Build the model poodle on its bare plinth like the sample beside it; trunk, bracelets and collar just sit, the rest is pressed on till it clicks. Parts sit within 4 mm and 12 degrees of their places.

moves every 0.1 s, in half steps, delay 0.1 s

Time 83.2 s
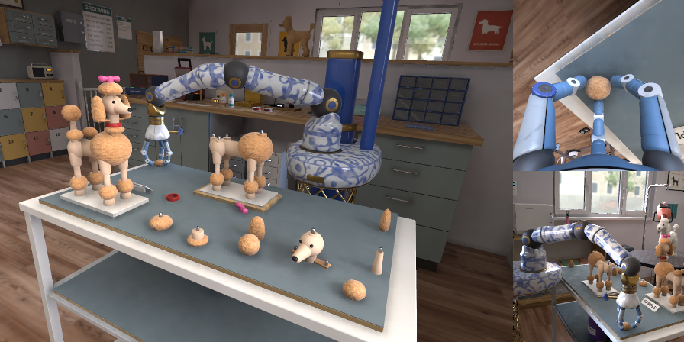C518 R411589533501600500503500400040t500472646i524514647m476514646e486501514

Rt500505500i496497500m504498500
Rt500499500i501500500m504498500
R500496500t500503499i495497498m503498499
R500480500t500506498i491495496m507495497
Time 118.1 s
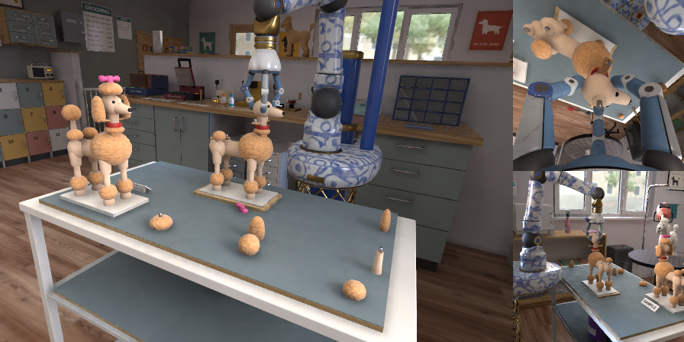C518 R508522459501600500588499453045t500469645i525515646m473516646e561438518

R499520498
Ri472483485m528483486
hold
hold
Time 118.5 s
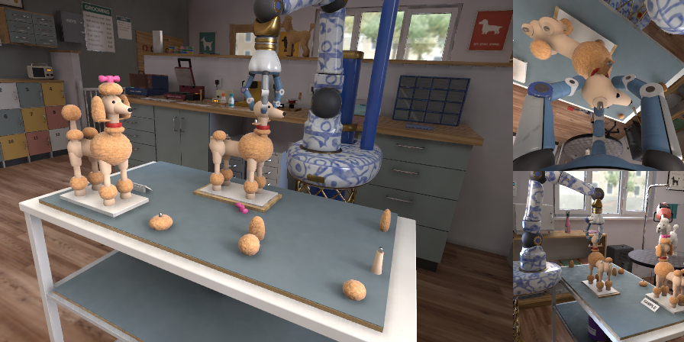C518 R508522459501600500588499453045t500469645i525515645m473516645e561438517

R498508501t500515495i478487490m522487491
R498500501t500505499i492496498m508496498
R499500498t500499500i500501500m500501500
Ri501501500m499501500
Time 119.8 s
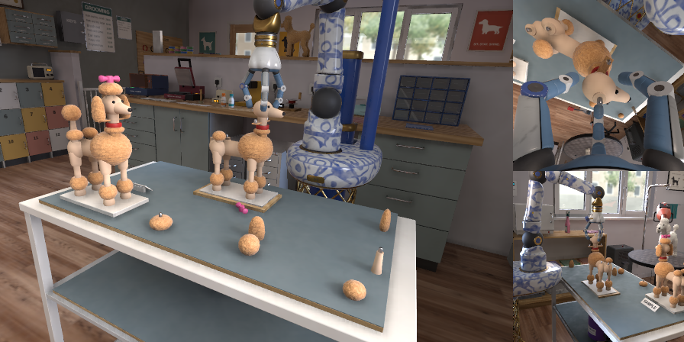C518 R508518460501600500588500453065t500460646i535521646m465520647e561438519

R545452522500502500500t500505500i496498500m503498500
R573480517t500508498i491495498m509495498e505500570
R594514502500502500500t500503500i498499500m502499500e501502560
R602536490502504499500t500504500i497498500m504498500
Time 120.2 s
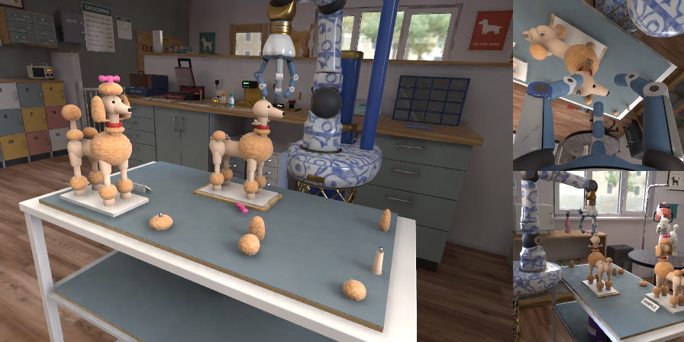C518 R522513462500600500588500452049t500468646i528517646m472516646e562438533

R604542481502504499500t500502500i497498500m503498500
R601546473502504499500t500512496i484491494m516491494
R599548470499504498500t500501500i500499500m501500500
R596550467499504498500t500508498i491494497m510494497
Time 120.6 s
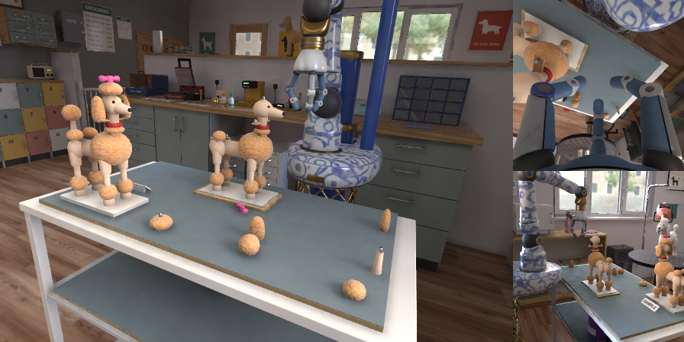C518 R543523457499600501586501449031t500475644i519512643m481511644e563438534

R594552466t500495502i506503503m493504503
R590556461500504497500i504503502
R590556457
R587560457499504498500
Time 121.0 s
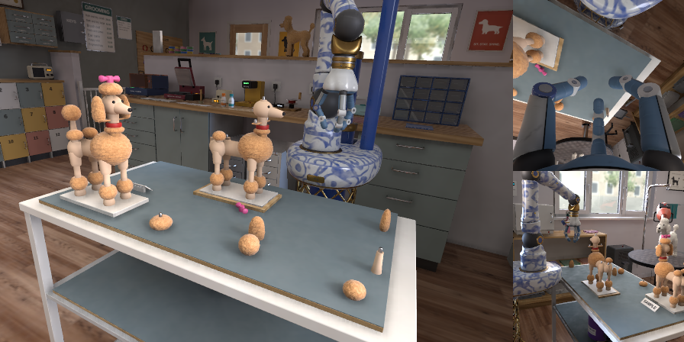C518 R563534450500600501585501447042t500471646i525514646m475514646e565437524

R584562453
R581564451499504498500
R575566447499504498500
R570570444498504497500
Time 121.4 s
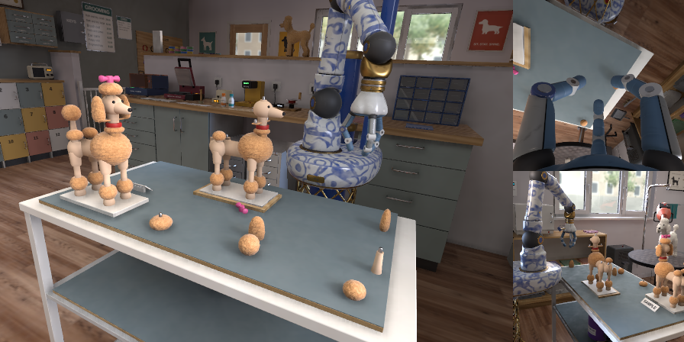C518 R580548440499600501583501445043t500470646i525515646m474515647e571439507

R563574439498504497500
R549580434497504500500
R536580433497504500500e539544409
R518570441
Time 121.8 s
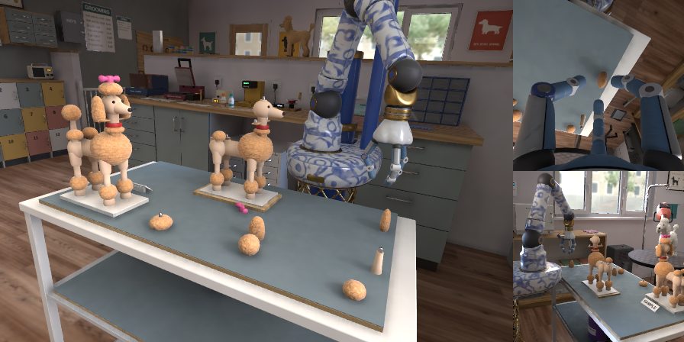C518 R591564427499600501582501442044t500470646i525515646m474515647e578447487

R501552456
R493530473
hold
hold
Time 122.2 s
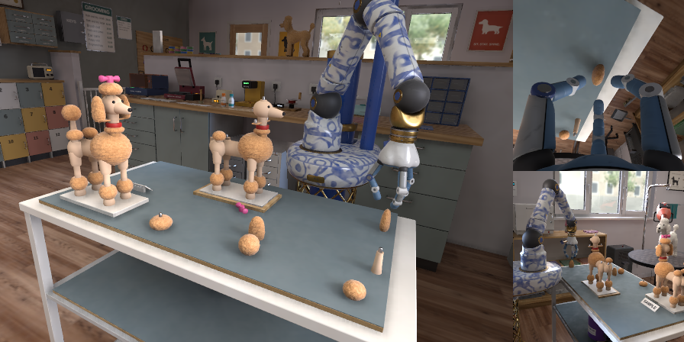C518 R591571421500600500582500442044t500470646i525515646m474515647e580452479

hold
R500500500500502500500
hold
R500500500500500500500
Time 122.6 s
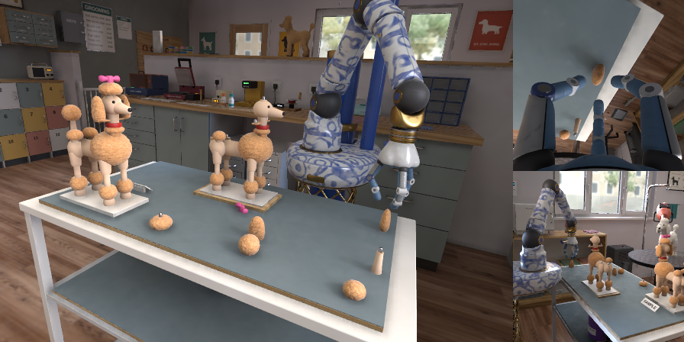C518 R591571421500600500581500442044t500470646i525515646m474515647e580451480

hold
R500502500
R500514500500496500500
R499530498500492500500
R499538498
R500536500t500502500i498499500m502499500
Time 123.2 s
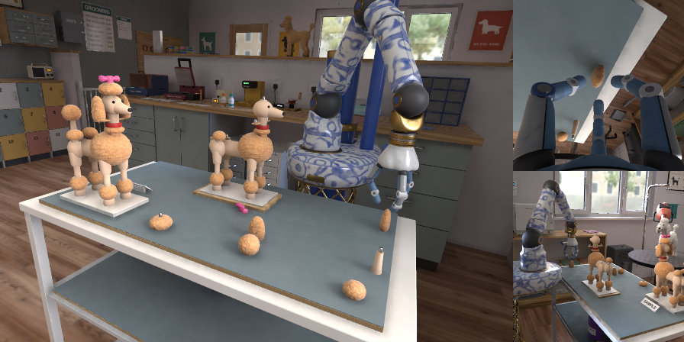C518 R591575421500600500583500445044t500470646i525515646m474515647e580454476

R500528500t500504500i496497500m504497500
R500518500
R500510500t500504500i496497500m504497500
Rt500504500i496498500m504498500
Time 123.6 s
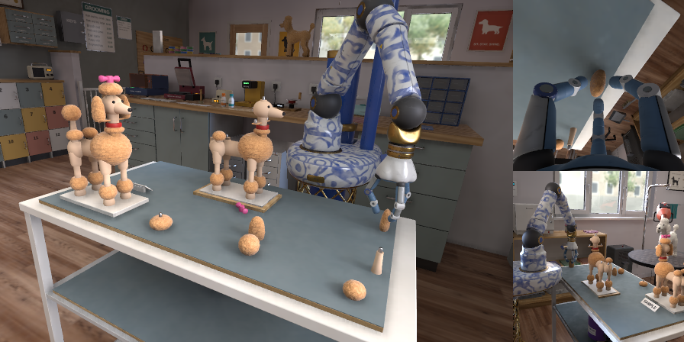C518 R591581421500600500583500445036t500474646i522513646m478513647e581456474

Rt500504500i496498500m504498500
Rt500504500i496498500m504498500
Rt500504500i496498500m504498500
Rt500504500i496498500m504498500
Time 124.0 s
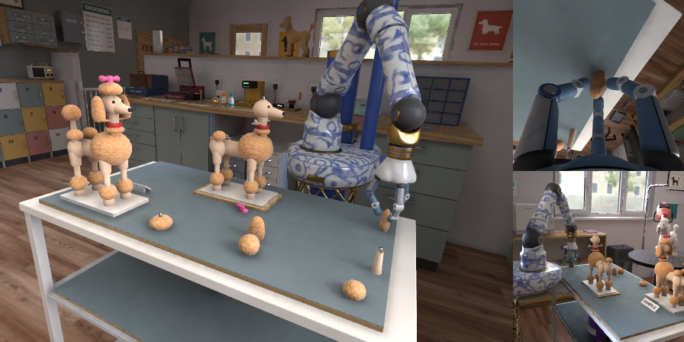C518 R591581421500600500583500445026t500479646i518510647m482510647e581456474

Rt500504500i496498500m504498500
Rt500504500i496497500m504497500
R500496500t500501500i499499499m502499499
R498480501t500503498i495497497m506497497
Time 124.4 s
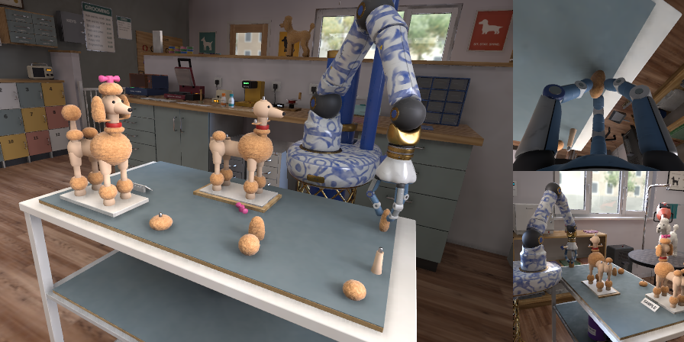C518 R591581421500600500583500445020t500482647i515509647m485509647e581456474

R497458502500504500500t500507496i491495494m509494494
R489428508500516500500t500509496i489494494m510493494
R478406513500530500500i491494495
R464402522500536500500
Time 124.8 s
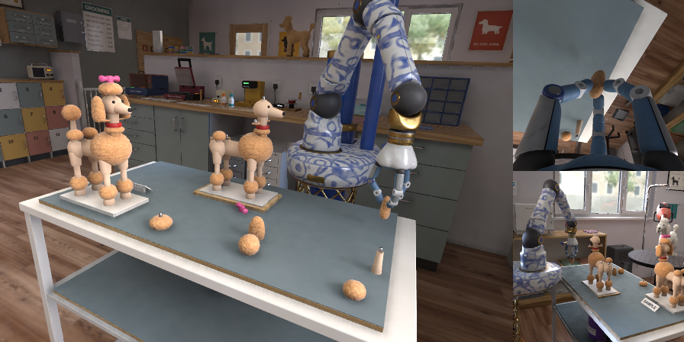C518 R589567422500600500577500436017t500482646i513508645m486508646e579449483

R452406529500536500500i492494496
R444414534500536500500
R436418537500538500500
R431424541500536500500
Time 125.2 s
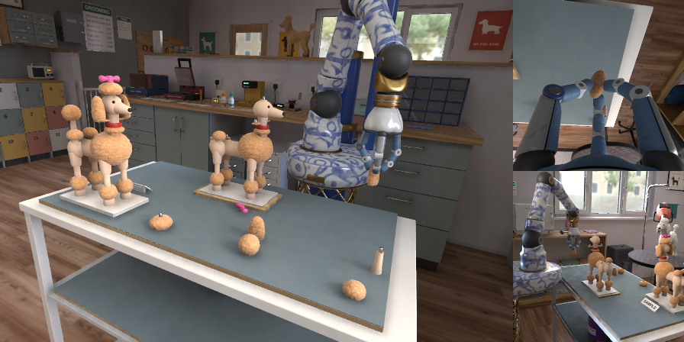C518 R577548429500600498557498418017t500482646i513508646m486508646e572441499

R429426542501536502500
R426430544501536502500
R426432544500536500500
R423436547500538500500
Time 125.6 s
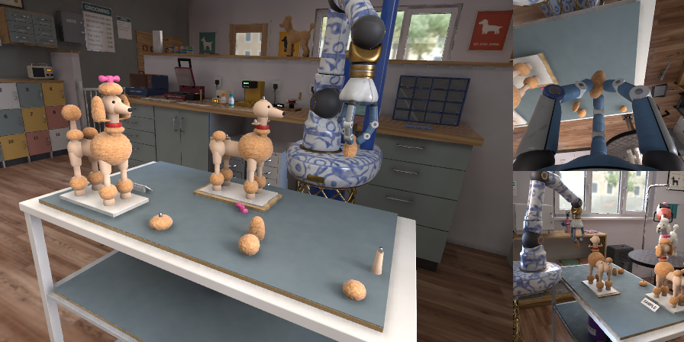C518 R562533438500600497534497406017t500482646i513508646m486508646e567438515

R421438548501538502500
R418442547501536502500
R417444548500536500500
R415448550500536500500i493493496m508493496
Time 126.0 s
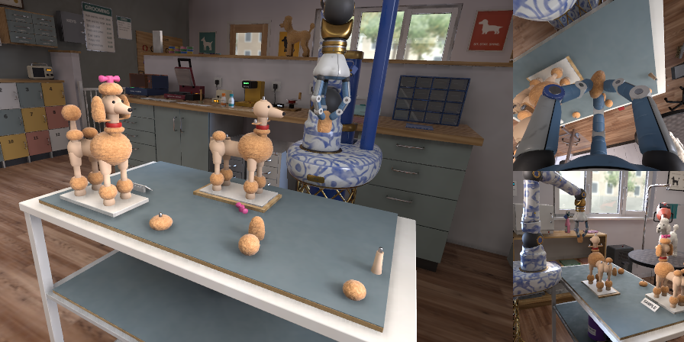C518 R545520448500600497507497400017t500482646i513508646m486508646e564437527

R415450550500536500500e490504538
R413454551500538500500e491504533
R412458552500538500500
R408468554501536502500
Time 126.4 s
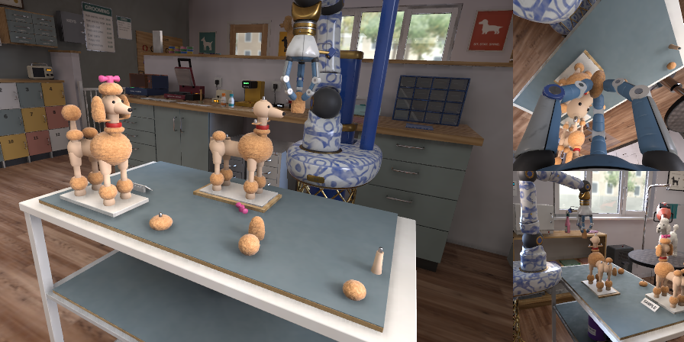C518 R527510459500600496480496402017t500482646i514508646m486508646e562438535

R412480552501534502500
R430500539500530500500
R452520526500522500500
R476520512501512502500
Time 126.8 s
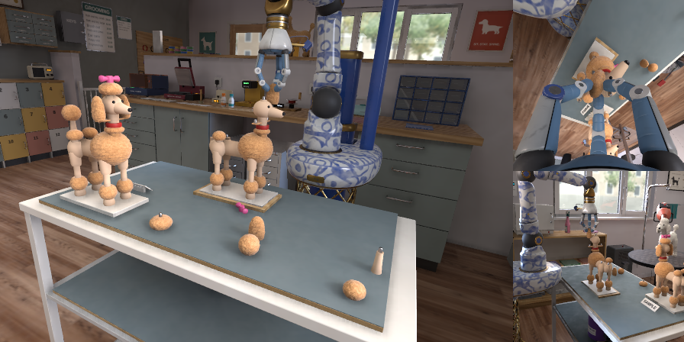C518 R512510467499600495460496408017t500482646i514508646m486508646e563438535

R493508505
hold
Rt500509495m507492495
hold
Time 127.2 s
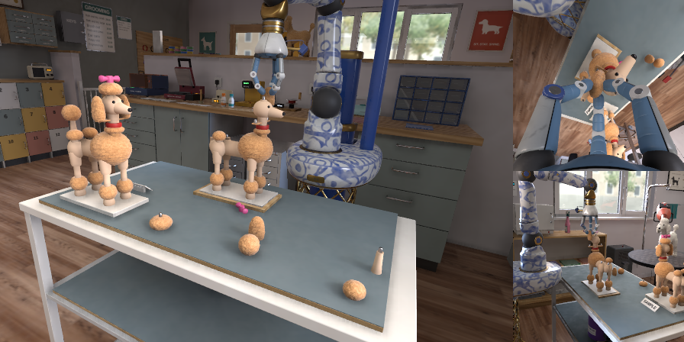C518 R512511468499600496458496409017t500482646i514508646m486508646e563438534

hold
R500516497503500500500
R499530496506500501500
R499528496t500509496i494494497m507493496
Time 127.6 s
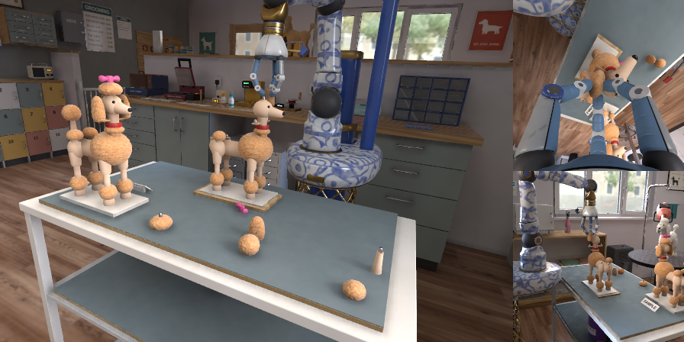C518 R512514467498600498458498409017t500482646i514507646m486507646e562438532

R500522500
R501522502
R500524500
R500516500
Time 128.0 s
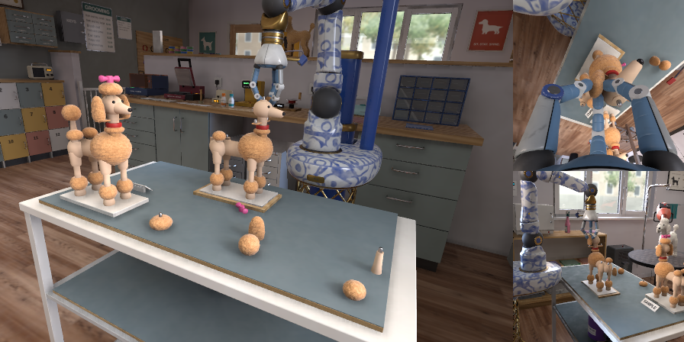C518 R512519467498600499458498409017t500481646i514507646m486507646e562438531

R500506500
hold
hold
R500508500
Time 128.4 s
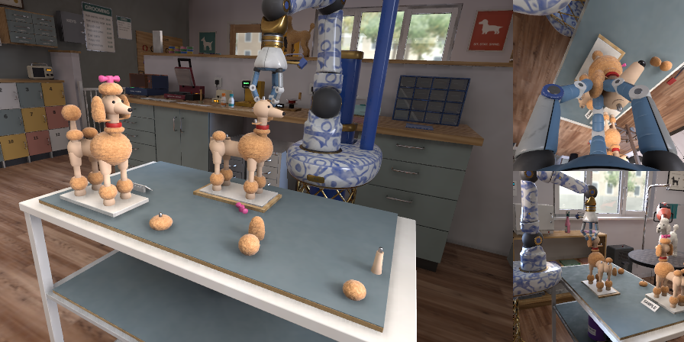C518 R512520467498600499458498409017t500482646i514507646m486507646e562438531

R500514500
R500518500
R500522500
Rt500508497i491495495m510495495
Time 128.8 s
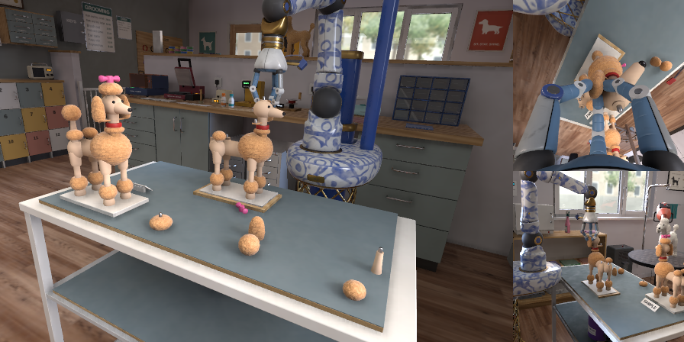C518 R512521467498600498459497409017t500482645i514507645m486507646e562438530

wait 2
R500508500t500504499i495497498m505497498
R499500498t500499500i500499500m500499500
R499500498i501500500m499500500
Rt500498500m498501500
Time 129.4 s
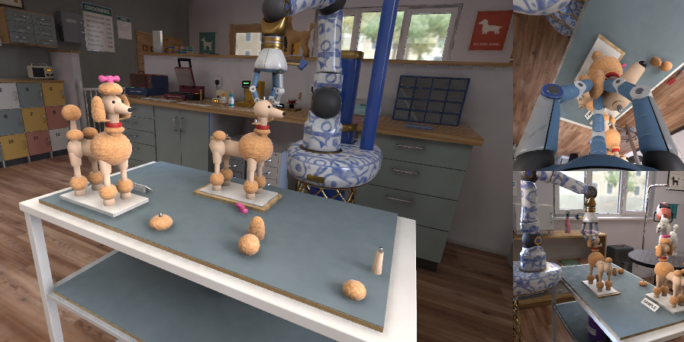C518 R512520467498600498458498409019t500481646i514508645m486508646e562438530

Rt500498500i502501500m498501500
Rt500497500i503502500m497501500
Rt500493500i509505501m492505500
Rt500495501i510506502m491506501
Ri511507502m492505501
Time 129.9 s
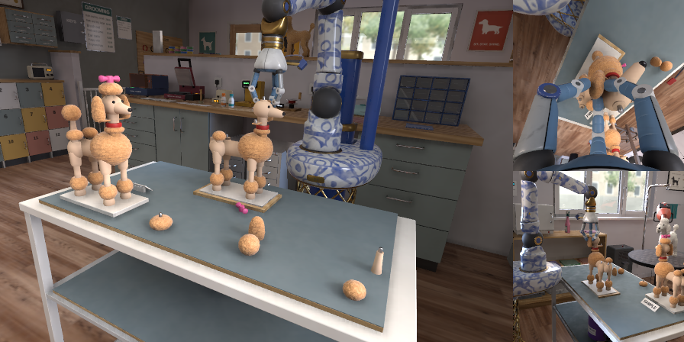C518 R512520467498600499458498409029t500475646i518510645m481510645e562438530

Ri508505502m497502501
R500496500i502502501
R500478500i498499500m501500500
R499458496500502500500t500497500i499500500m498501500
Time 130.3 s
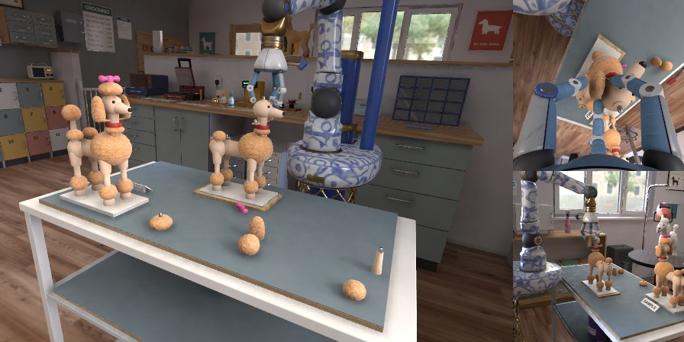C518 R512520467498600499458498409041t500473646i527515647m476514646e562438531

R498444472500510500500
R494444443500516500500t500497500m498501500
R493474412502522499500
R491510396502524499500
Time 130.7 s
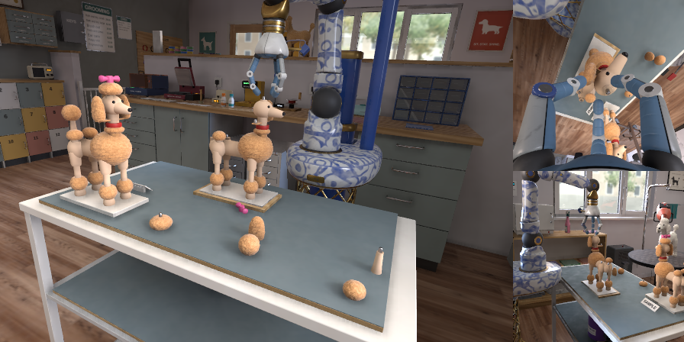C518 R511509459498600499451498413043t500470647i526515647m474515646e562438521

R491536392499524498500
R491548396497524500500
R492558401498524501500
R491566404500524500500e494536397
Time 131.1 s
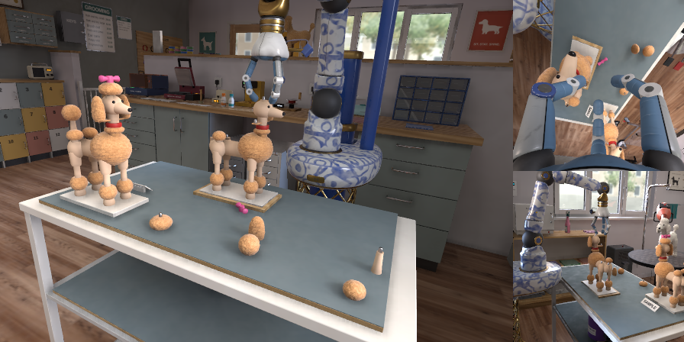C518 R509517437499600500436499423044t500470647i526515647m474515646e560442498

R492574408497524500500e495542401
R492578415497526500500
R492584422497526500500
R492592430497524500500
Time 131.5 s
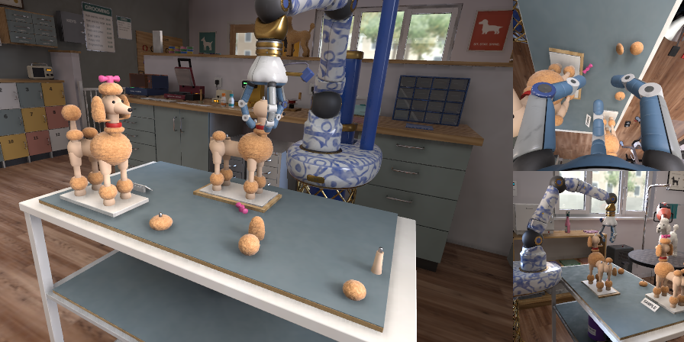C518 R508532419499600500423500436044t500470647i526515647m474515646e558452479

R494598439498524501500
R495602447498524501500
R496608456497524500500
R497608468499524498500
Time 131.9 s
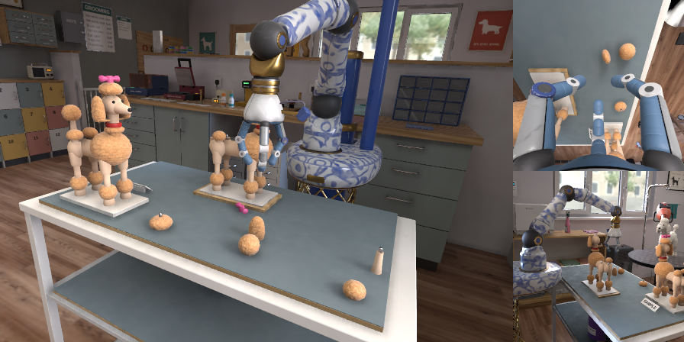C518 R507553407500600501414500450044t500470647i526515647m474515646e555464465

R497592482500520500500
R499572491498516501500
R500540497
hold
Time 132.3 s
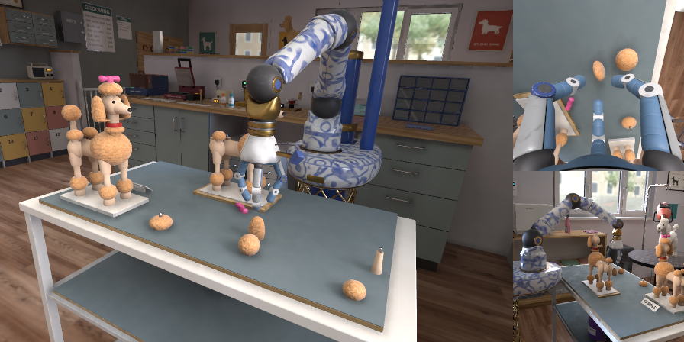C518 R507570403500600500408500462044t500470647i526515647m474515646e553471459

hold
hold
hold
R500514500500506500500
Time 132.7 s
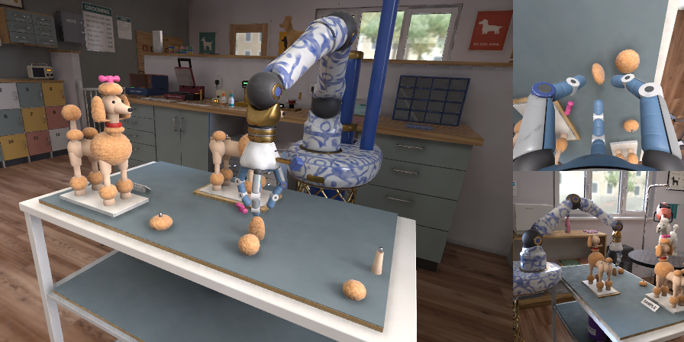C518 R507571403500600500408500462044t500470647i526515647m474515646e553471459

R500530500500512500500
R500540500
R500540500t500503500i497498500m502499500
R501532502t500505500i495497500m504498500
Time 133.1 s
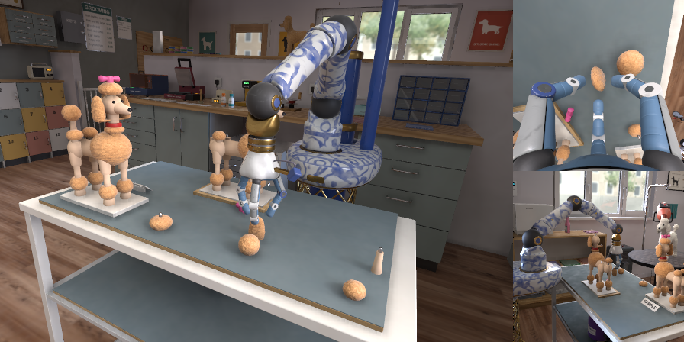C518 R507578403500600500406500467043t500471647i526515647m474515646e553474456

R500520500
R500508500t500505500i495497500m504498500
Rt500505500i495497500m504498500
Rt500505500i495497500m504498500
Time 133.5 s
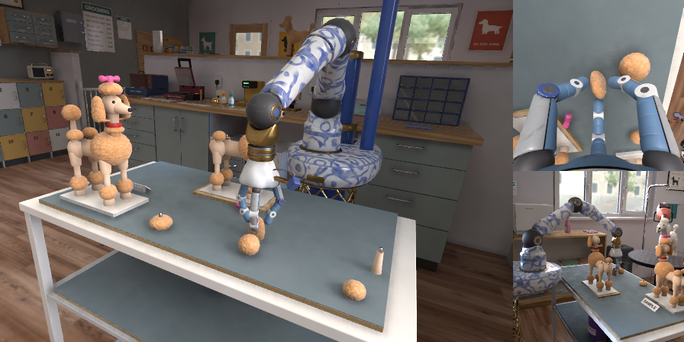C518 R507581403500600500406500467031t500477647i520511647m479512646e552475456

Rt500505500i495497500m504498500
Rt500505500i495497500m504498500
Rt500505500i495497499m504498500
Rt500505500i495497499m504497500
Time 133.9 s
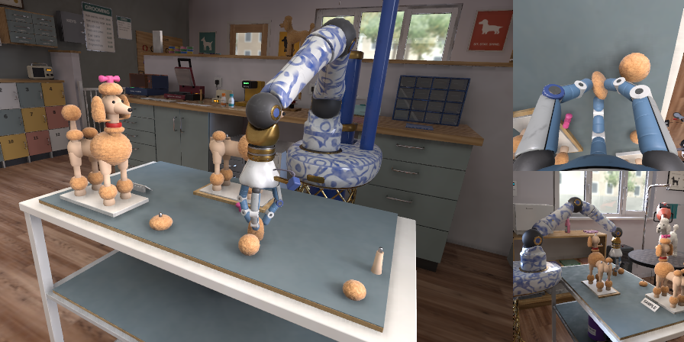C518 R507581403500600500406500467021t500482647i515509647m482510647e552475456

Rt500502499i496498498m503498499
R500498500t500505497i492495496m507496496
R498482501t500507496i489493494m510495495
R500458503500502500500t500506497i492495495m508496496
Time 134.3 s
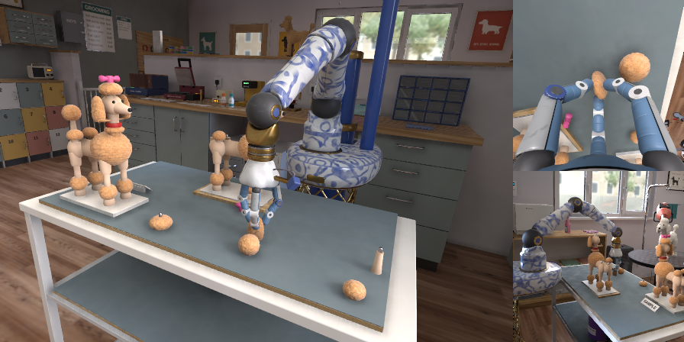C518 R507580403500600500406500467019t500483646i514508647m483509646e553475456

R500428507502506499500e515470519
R500408514502508499500m507497497
R498398526502510499500i491495496
R496398537502512499500t500506497i490494495m509496496
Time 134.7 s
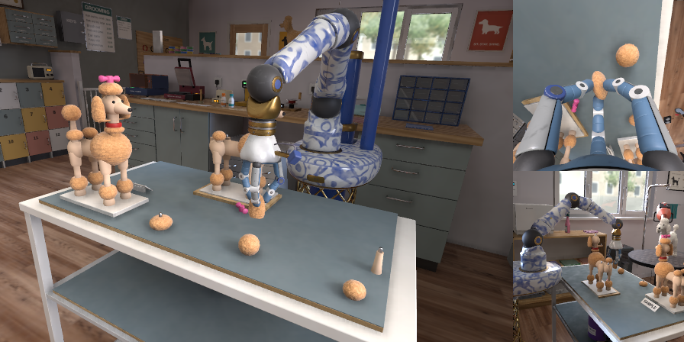C518 R507562406500600500404500472019t500483646i514508646m483509646e556466462

R496402544502512499500t500507497i489494495m510496495
R497406551502512499500i489493494
R497410558503510498500m511495495
R495412562503510498500m510496495
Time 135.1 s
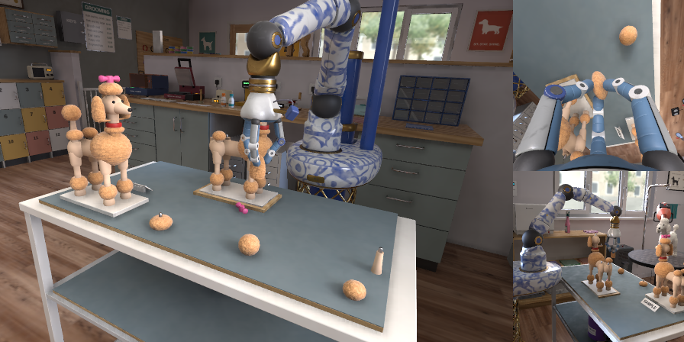C518 R506542416501600501402501480018t500484646i514508646m484509646e558455474

R494418565503512498500
R495420569503512498500
R493422573503512498500
R495424577502512499500
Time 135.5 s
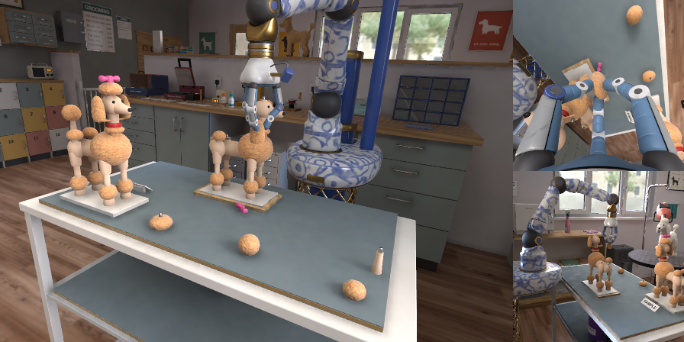C518 R505525430502600501401502488018t500484646i514508646m484509646e559446487

R494430579503510500500
R494436579504510499500
R493456571503510498500
R495476555503508498500
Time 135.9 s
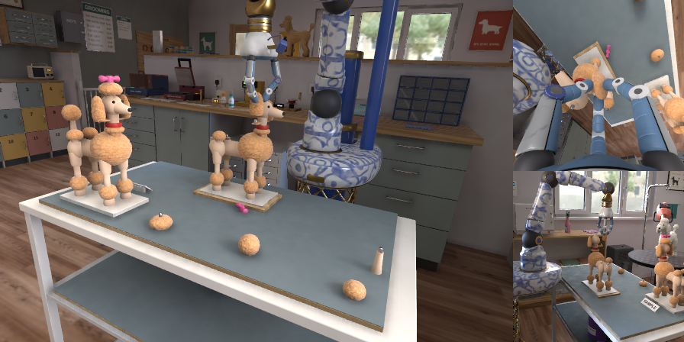C518 R504512447503600502400503496018t500484646i514508646m484509646e560441502

R497492531
hold
hold
hold
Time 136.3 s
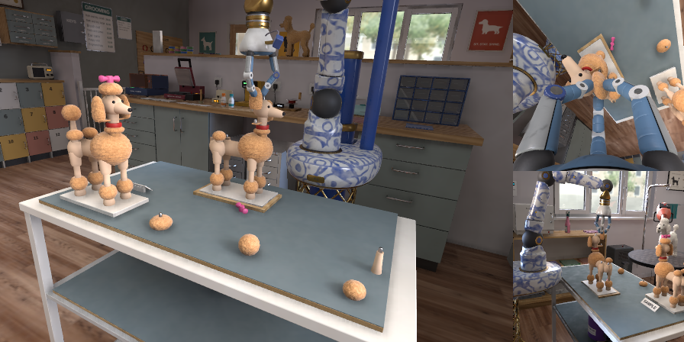C518 R503511451503600503400503498018t500484646i514508646m484509646e560440505

hold
R501514502501502502500
R501528502502502503500
R503532500
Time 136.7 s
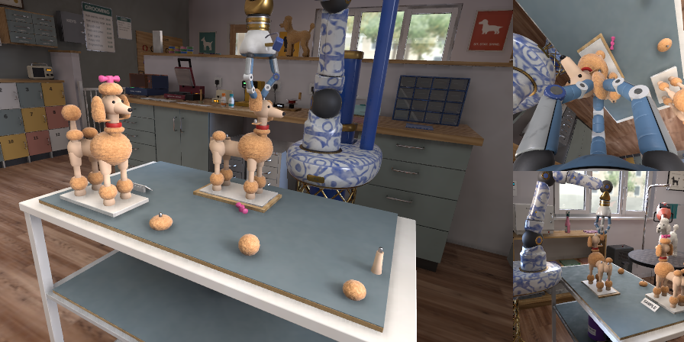C518 R503514451502600504400502499018t500484646i514508647m484509646e560440504

R502528499
R500528500
R498526501
R498516501
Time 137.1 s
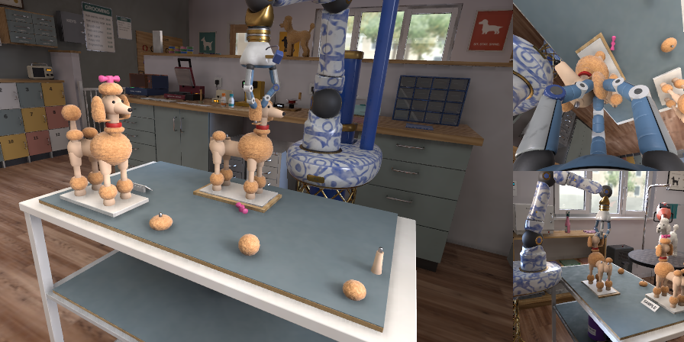C518 R503520451502600504400502499018t500484646i514508646m484509646e560440503

hold
R500502500
Rt500508496i488495495m510497496
R500504500
R500506500
R498510501
R498516501
